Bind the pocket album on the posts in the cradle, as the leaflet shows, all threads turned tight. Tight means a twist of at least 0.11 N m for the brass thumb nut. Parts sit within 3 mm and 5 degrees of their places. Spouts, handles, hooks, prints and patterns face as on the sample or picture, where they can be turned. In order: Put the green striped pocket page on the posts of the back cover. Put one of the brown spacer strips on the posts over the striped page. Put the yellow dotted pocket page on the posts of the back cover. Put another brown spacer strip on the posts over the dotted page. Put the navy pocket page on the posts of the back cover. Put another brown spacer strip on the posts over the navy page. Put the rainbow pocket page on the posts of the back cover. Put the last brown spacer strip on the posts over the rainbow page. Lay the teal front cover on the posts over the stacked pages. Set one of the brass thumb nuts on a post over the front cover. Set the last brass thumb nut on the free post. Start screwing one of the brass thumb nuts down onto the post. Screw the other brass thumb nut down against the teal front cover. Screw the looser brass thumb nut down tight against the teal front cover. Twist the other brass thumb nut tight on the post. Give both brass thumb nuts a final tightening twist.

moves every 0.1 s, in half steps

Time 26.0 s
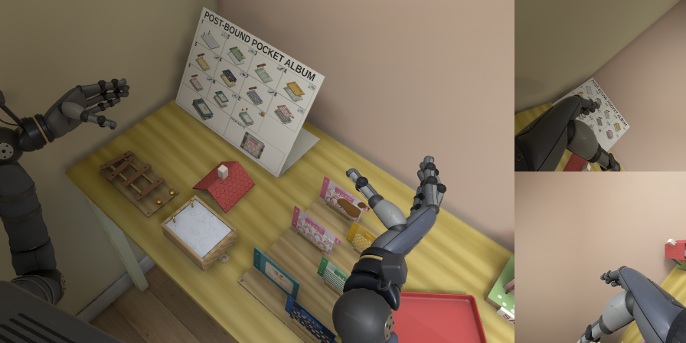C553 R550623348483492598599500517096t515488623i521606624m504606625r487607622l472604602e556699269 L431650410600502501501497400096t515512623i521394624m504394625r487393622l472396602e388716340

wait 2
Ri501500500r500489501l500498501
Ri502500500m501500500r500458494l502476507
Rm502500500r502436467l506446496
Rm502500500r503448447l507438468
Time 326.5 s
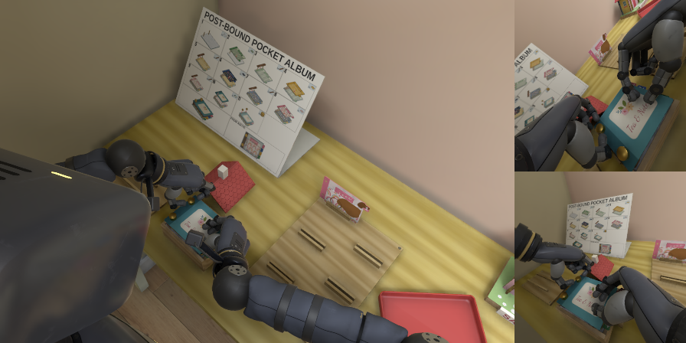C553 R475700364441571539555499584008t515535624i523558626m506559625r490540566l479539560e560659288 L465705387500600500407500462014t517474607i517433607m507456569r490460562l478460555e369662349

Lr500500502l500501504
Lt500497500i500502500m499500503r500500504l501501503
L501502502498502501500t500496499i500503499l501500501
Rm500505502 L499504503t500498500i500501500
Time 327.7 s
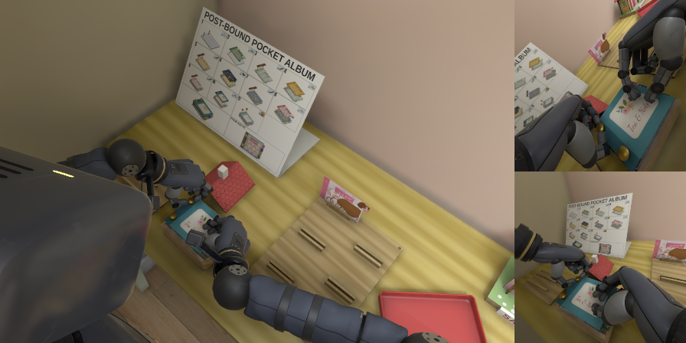C553 R475701364441571539555499584008t515535624i523558626m507558625r490540566l479539560e560659288 L465706387500600500407500463004t517469606i518441608m506456573r490460566l479461559e369662349

Lt503477487i505519486
Rm500505503 Lt503479488i504519487m500500497r500500497l501500497
Lt502478488i504521487m500500497r500500497
Rm499505503 L500504500500502500500i505521486m500500497l501499498
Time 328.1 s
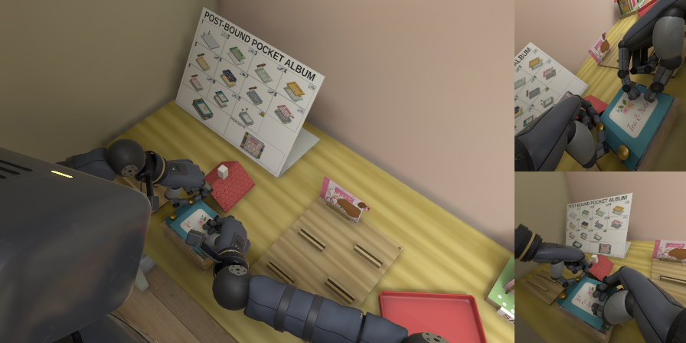C553 R475701364441571539555499583008t515535624i523558626m507558625r490540566l479539560e560659288 L465706387500600500407500463003t517467606i518440608m506456570r490460562l479461556e369662349

L500508500500508500500t503479487m500500497r500500497l500500498
L501512502498518501500
L501514502499530503500m500500497r500500497l500500498
Rm500504502 L502514499501538502500
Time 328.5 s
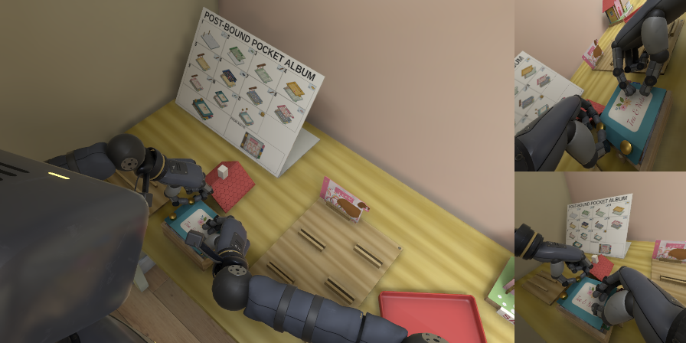C553 R475700364442571539555499584008t515535624i523558626m506559626r490540566l479539560e560659288 L465706388500600500402500478003t520467606i518441608m506456566r491460559l479461554e369660351

L502514499499544503500
L501514497498546501500m500499497r499499498l500499498
Rm500504502 L501512497498544501500
L501512496499540503500
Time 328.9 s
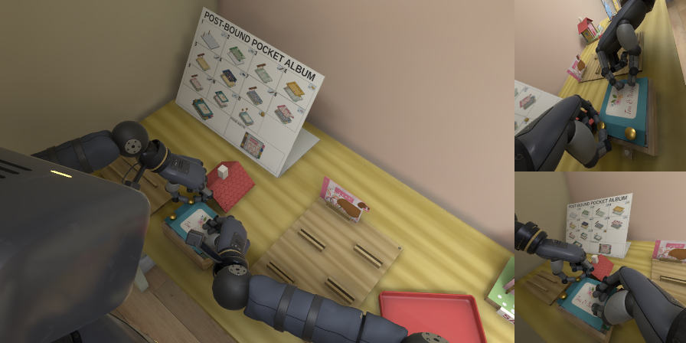C553 R475700364441571539555499584008t515535624i523558626m506558625r490540566l479539560e560659288 L465706388501600500400501509003t522467606i518441607m507455563r490459557l479459552e371658356

L500512494499528503500
L500512494t498479487r500498499l500499499
hold
hold
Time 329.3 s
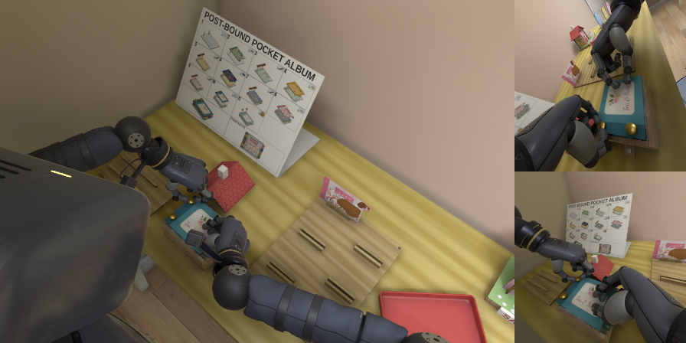C553 R475701364442571539555499584008t515535624i523558626m506558625r490540566l479539560e560659288 L465706388501600500401501517003t522466606i518441607m507455563r490457556l478458551e373657358

hold
L500512494499506503500
L500512494499510503500
hold
hold
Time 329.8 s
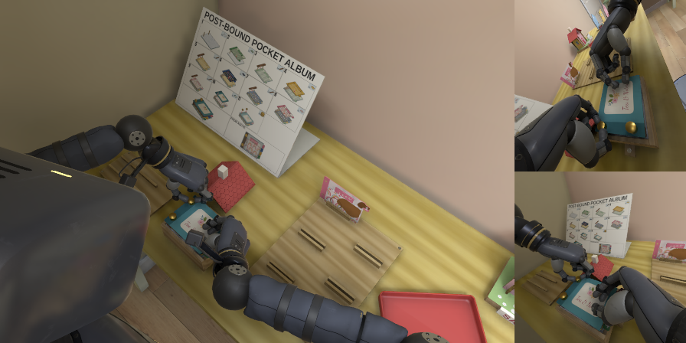C553 R475701364441571539555499584008t515535624i523558626m506558625r490540566l479539560e560659288 L465706388501600500402501520003t522466606i518441607m507455563r490457556l478458551e373657358

L500512494501506502500
L500512494501510502500t496479487
L500512494499508503500
hold
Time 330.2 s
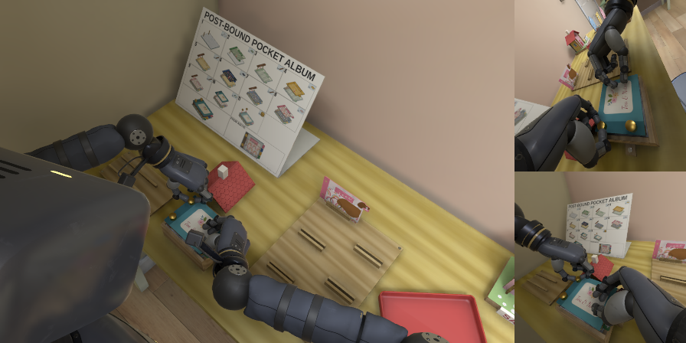C553 R475701364441571539555499584008t515535624i523558626m506558625r490540566l479539560e560659288 L465706388501600500403501524003t520466606i518441607m507455563r490457556l478458551e374657359

hold
L500512494499506503500
L500512494499510503500
hold
